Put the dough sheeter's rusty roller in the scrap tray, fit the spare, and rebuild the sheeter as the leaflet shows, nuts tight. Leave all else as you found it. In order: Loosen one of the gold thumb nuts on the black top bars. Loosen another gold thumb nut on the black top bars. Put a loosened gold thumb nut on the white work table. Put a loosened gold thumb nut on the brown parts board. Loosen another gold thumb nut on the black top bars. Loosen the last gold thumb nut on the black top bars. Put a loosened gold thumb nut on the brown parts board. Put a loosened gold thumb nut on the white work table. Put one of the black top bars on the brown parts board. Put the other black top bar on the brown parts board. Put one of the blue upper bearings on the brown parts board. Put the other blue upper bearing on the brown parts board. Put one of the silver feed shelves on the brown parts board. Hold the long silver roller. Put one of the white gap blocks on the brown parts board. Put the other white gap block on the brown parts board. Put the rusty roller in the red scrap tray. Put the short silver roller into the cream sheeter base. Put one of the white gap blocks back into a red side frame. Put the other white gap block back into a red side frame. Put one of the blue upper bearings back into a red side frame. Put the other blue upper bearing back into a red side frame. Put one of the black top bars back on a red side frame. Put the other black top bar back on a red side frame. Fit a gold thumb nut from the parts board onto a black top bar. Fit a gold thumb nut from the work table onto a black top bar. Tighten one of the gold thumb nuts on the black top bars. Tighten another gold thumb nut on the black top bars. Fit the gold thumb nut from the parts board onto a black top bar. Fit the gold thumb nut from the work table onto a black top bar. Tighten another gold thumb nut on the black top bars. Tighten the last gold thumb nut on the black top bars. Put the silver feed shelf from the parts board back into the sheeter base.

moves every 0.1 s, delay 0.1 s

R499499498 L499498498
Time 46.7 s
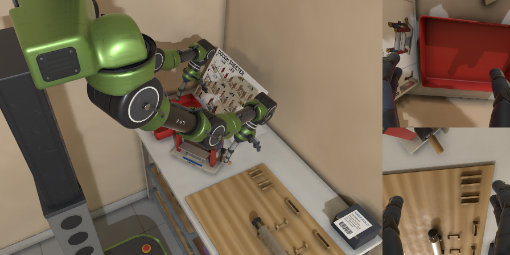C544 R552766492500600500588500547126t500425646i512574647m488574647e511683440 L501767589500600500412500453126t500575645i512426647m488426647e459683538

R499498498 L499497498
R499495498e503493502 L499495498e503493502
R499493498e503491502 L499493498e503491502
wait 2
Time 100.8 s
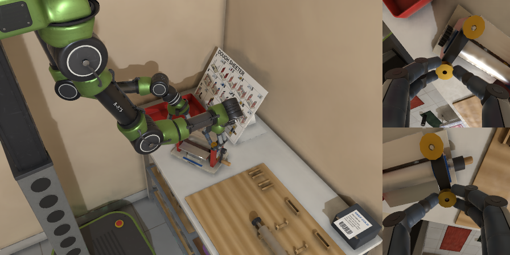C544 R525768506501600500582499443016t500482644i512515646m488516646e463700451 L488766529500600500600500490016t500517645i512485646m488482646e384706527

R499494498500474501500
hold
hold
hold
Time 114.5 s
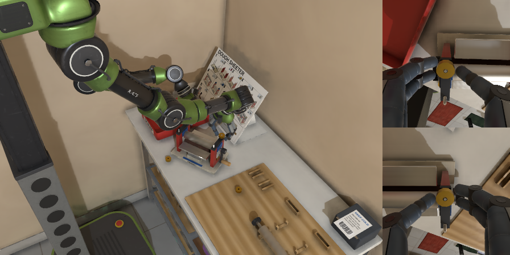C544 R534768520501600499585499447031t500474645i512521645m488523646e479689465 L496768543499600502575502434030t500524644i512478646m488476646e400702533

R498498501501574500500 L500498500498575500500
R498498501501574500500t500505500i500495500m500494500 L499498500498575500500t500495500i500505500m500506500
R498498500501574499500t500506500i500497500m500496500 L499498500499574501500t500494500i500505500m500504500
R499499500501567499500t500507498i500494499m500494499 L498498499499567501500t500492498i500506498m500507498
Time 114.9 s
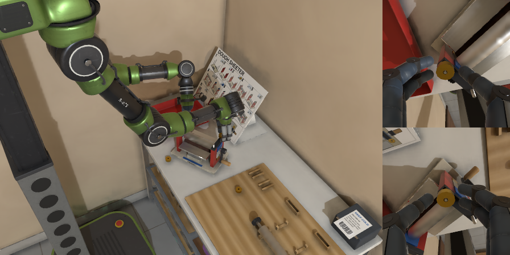C544 R534768520499600499519499402035t500473645i512524646m488525646e466698456 L497768543501600501502501400034t500527645i512475647m488475647e414696538

R499499501502546498500t500503500i500497500m500497500 L498498498499547501500t500497500i500504500m500504500
R499500501501525498500t500503501i500497501m500496501 L498499499i500504500m500504500
Ri500497501m500497501 Lt500502501m500503501
Rt500503500i500496500m500496500 Li500504500m500499500
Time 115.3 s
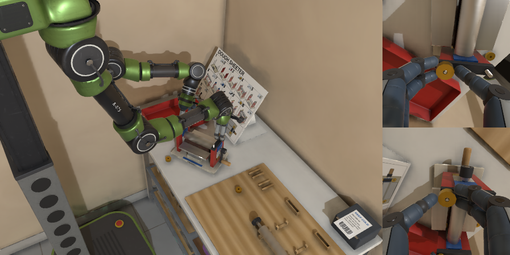C544 R534768520500600500461500408024t500479645i512520646m488520646e458701453 L496768543500600500446500416023t500521645i512480646m488481646e424690538

Rt500505498m500495498 Lt500492497i500505498m500506498
R499500500500500500500t500512495i500492497m500490496 Lt500481493i500512496m500513495
Rt500512495i500491496m500490496 Lt500474488i500517493m500520492
R499499500500499500500t500513495i500490496m500489496 Lt500480492i500513495m500516494
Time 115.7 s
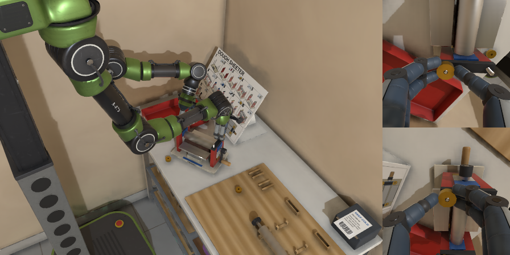C544 R534768520500600500459500409018t500481645i512517646m488517646e458701453 L496768543500600500444500417017t500518644i512485645m488483646e425690539

R499499499500483500500t500511496i500492497m500490497 L500499500500484500500t500482492
R498499499500461500500i500493498m500491497 L500499500501461500500t500483493
R498499499500442500500 L500499500501441500500t500485494i500510496m500514495
R498499499501431500500t500512495m500491496 L500499500500430499500t500486495i500509497m500512496
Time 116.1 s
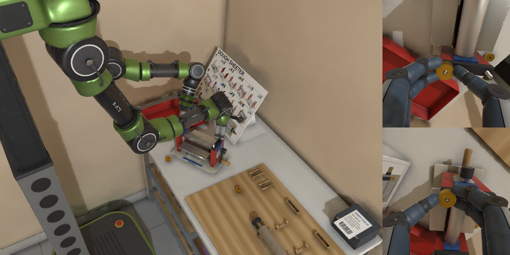C544 R534768520500600499473499404017t500482644i512515645m488516646e459701453 L496768543500600500456500410015t500517644i512486645m488484646e423691539

R498499499501426501500t500514495i500493497m500490496 L500499500499426499500i500508497
R498498499501425501500t500513495m500491497 L500499500499425499500t500487495m500511496
R498498499501424501500 L500499500499425499500
R498498499500425501500i500494498m500492497 L499499499500425499500i500507497
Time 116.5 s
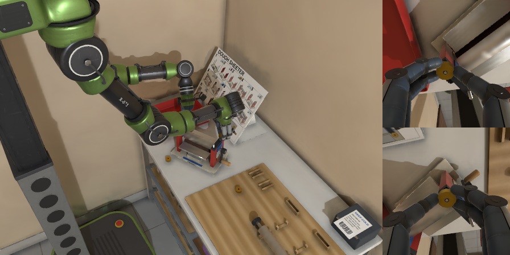C544 R534768520501600499548499412016t500482644i512514645m488515646e470695459 L497768543499600501532501405015t500518644i512486645m488484646e409698536

R498498498500426502500 L499499499500426499500
R499498498500428502500 L499499499500428498500t500488496i500507498
R499498498500442502500t500506498i500497499m500496499 L500498499500442498500t500494498i500504499m500505498
R499497498500463501500t500501500i500500501m500500501 L500498498500464498500t500500499i500501500m500500501
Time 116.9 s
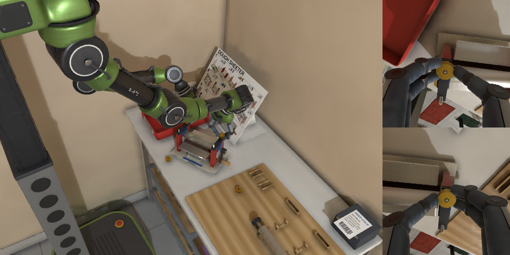C544 R534768520501600500597499475016t500482644i512514645m488515645e483684469 L497768543498600500591502459015t500518644i512486645m488484646e398703532

R499497498499494501500t500499500i500502500m500502500 L500498498500494498500t500502500i500499500m500499500
R499498498499525500500t500498500i500503500m500503500 L500498498500525499500t500503500i500498500m500498500
R499498498499549500500t500497500i500504500m500504500 L499499498500549500500t500503500i500497499m500497499
R499499498500563500500t500494500i500509500m500508500 L499499498500564500500t500506501i500492500m500492500
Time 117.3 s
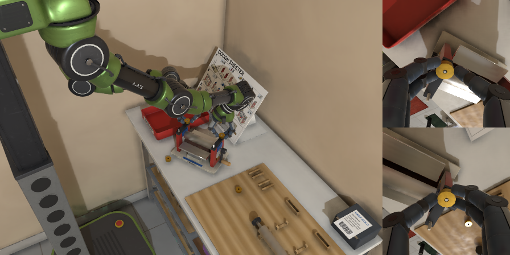C544 R534768520500600500600500495021t500479645i512516646m488517646e485681472 L497768543499600500598501478020t500520644i512484646m488482646e395704531

R499498499501570500500t500493500 L500499498500571499500i500491500m500492500
R498499500501573500500i500507500m500506500 L500498499499573499500t500505501i500493501
R498499500501574500500t500498501i500504501 L500498499498574499500m500498500
R498499501501574500500 L499498499498574500500
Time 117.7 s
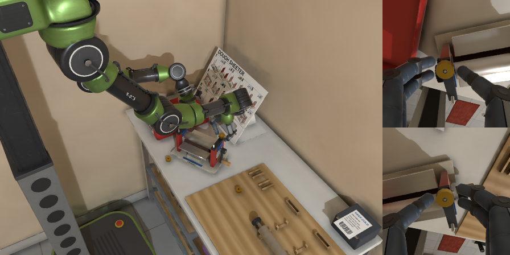C544 R534768520501600499571499430036t500472645i512524646m488525646e476692462 L497768543499600502558502419033t500525645i512475646m488474646e403701534

R498498500501574500500t500506501i500494501m500494501 L499498499499575500500t500494500i500505500m500506500
R498498500501574500500t500507500i500496500m500496500 L498498499499575501500t500497500i500500501m500501500
R499499500502565499500t500506498i500496499m500496499 L498498499499566501500t500495499i500503500m500503500
R499499501502543499500t500505500i500495500m500495500 L498499499499543501500t500496500i500504500m500504500
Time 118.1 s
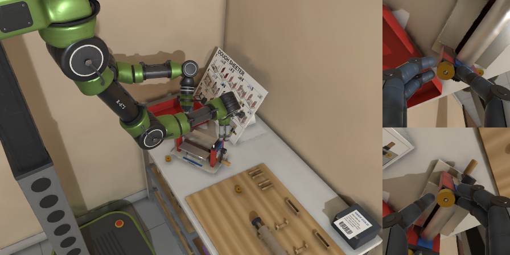C544 R534768520499600498496498400030t500476646i512523647m488523647e463699455 L497768543501600501479501402029t500523645i512477646m488477646e417694538

R499500501t500501500 Li500505500
Rt500498501 Lt500497501i500504500m500504500
R498500500500492499500t500502500m500499500 L499499500500492501500t500497500i500504500m500504500
R498499500500470499500t500509497i500495498m500495498 L499500500500470501500t500499500i500501500m500501500
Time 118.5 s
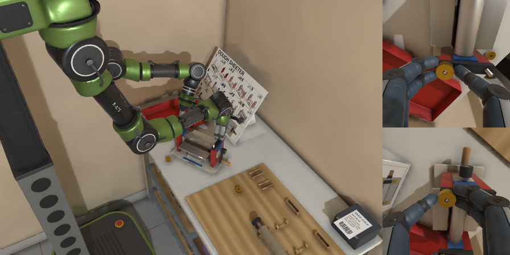C544 R534768520499600500460500408023t500479645i512518647m488519647e458701453 L497768543501600500445500417022t500520645i512480646m488480646e424690538

R498499500500448500500t500515495i500491497m500490497 L499500500500449500500t500495498i500503499m500503499
R498499500500434500500m500491497 L499500500500435500500t500489495i500507497m500508497
R498499500500428500500t500514495i500492498m500491497 L499499499500429499500t500486494i500510496m500511496
R498499499501426500500t500515494i500493497 L500498500500427499500i500508497
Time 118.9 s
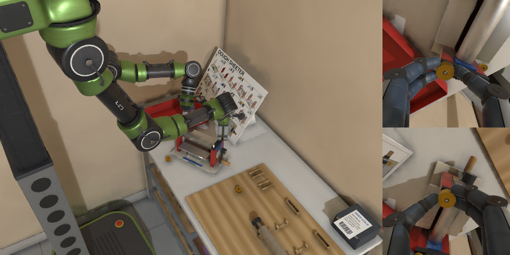C544 R534768520500600499503499400018t500481645i512515646m488517646e463699455 L497768543500600501486501401018t500518645i512484645m488482646e417694538

R498499499501426501500 L500498500500426499500
R498498498501426502500m500491497 L500498500500426499500
R498498498500426502500t500514495 L499498500500426499500
R498498498500428502500 L499498500500429498500
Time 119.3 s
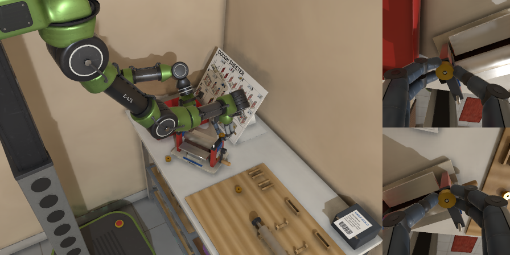C544 R534768521501600500574499433017t500482645i512514645m488516646e476691462 L497768543498600501562502422016t500517644i512485645m488483646e404701534

R498498497499435501500t500510497i500496499m500493498 L499498499500436498500t500491497i500505498m500507498
R498497497499455501500t500503499i500499500m500498500 L500497499500456498500t500497499i500501499m500502499
R499497497499481501500t500499500i500501500m500501500 L500497498500481498500t500501500i500499500m500499500
R499498498500514501500t500498500i500502500m500502500 L499497498501514499500t500502500i500498500m500497500
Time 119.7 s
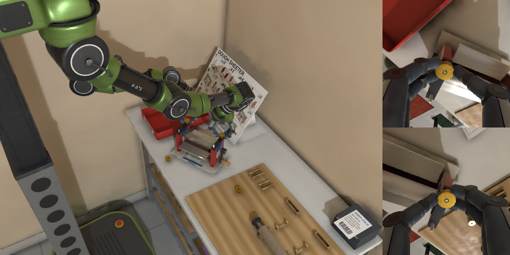C544 R534768521501600500600499498018t500481645i512515645m488517646e485681472 L497768543499600499598501481017t500517644i512484645m488483646e395704531

R499498498500540500500t500497500i500503500m500504500 L499498498501540499500t500503500i500497500m500497500
R499498498500558500500t500496500i500506500m500505500 L499498498501559500500t500505500i500495500m500496500
R499498499500568500500t500494500i500508501m500507500 L500499499500569499500t500507500i500493500m500494500
R498499500501572501500t500496500i500507501m500506500 L500499499499573499500t500506501i500494501
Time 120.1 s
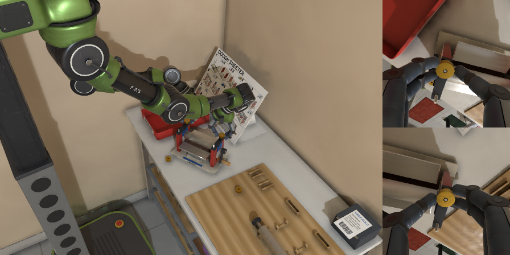C544 R534768520501600500595499470025t500477645i512518646m488520646e482685468 L497768543499600501589501455024t500521644i512481645m488479646e397703532

R498499500501574501500i500505501 L500498500499574499500i500495501m500496501
R498499500501574500500t500499500i500503500 L499498499499574500500
R498499500501574500500t500503500i500497500m500497500 L499498499499574500500t500497500i500502500m500502500
R498499500501574499500t500510500i500495500m500490500 L498498499499575501500t500490500i500510500m500511500
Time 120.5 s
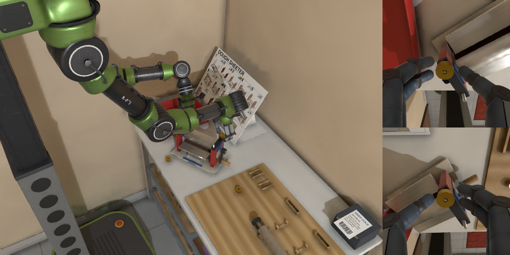C544 R534768520500600499544499410035t500473645i512525646m488526646e471695458 L497768543500600501529501404035t500527645i512474646m488474647e409699536

R499498500501571499500 L498498499499572501500t500496499i500502500m500503499
R499498501502552499500t500504500i500495500m500496500 L498498499499553501500t500499500i500501500m500501500
R499499501t500499500i500495500m500497500 L498499499t500498500i500501500m500502500
Rt500502499i500499500m500499500 Lt500493499i500505499m500506499
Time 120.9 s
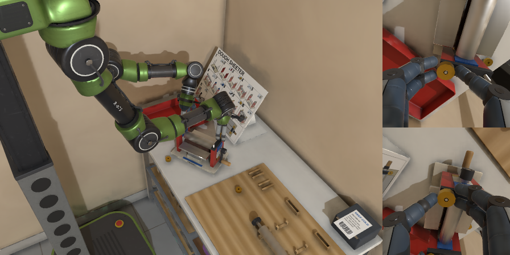C544 R534768520499600499470499405022t500480646i512520646m488518646e459701453 L497768543501600500453501411025t500521645i512479646m488479646e422691538

R499500500500500499500t500507498i500497499m500495499 L499500500500500501500t500488496i500509497m500510497
R499500500499479499500t500508497m500495498 L499499500500479501500t500501500i500504500m500501500
R498500500499457500500t500507498m500495498 L500499501500456500500t500497499i500501500m500503499
R498499499500439500500i500498499m500495498 L500499500500439500500t500491497i500503499m500507498
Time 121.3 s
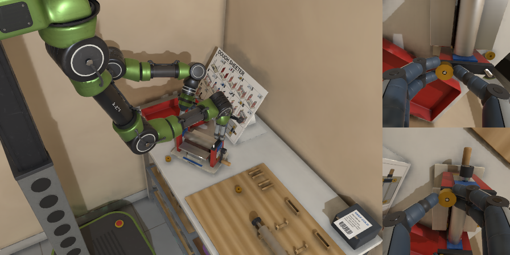C544 R534768520500600500466500406019t500482645i512517646m488517646e458701453 L497768543500600500449500414019t500518645i512483645m488481646e424690538

R498499499501430500500t500508498i500497499m500493498 L499499500500430500500t500486495i500507497m500510497
R498499499501426500500t500509497i500496499m500493498 L499499499500427500500t500486495i500507498m500510497
R498499499501425501500t500511496i500495498m500492497 L499499500500426499500i500507498m500511497
R499499499501425501500t500513495i500495498m500491497 L499499500500426499500
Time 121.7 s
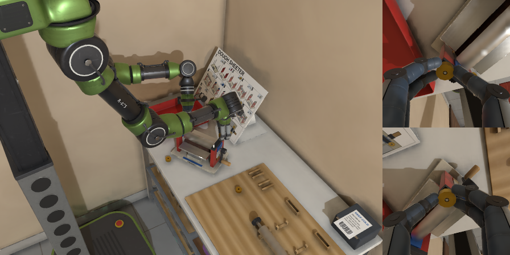C544 R534768520501600499534499406017t500482645i512516645m488516646e468697457 L497768543499600501518501402016t500517644i512485645m488482646e412697537

R499499498500426502500t500514495i500494498m500490497 L499499500500426499500m500512496
R499498498500428501500t500515495 L499499499500428498500
R499498498500430501500t500513495m500491497 L499499499500431498500t500489496i500506498m500510497
R499498498500446502500t500506498i500498499m500496499 L500498498500447498500t500495498i500502499m500505498
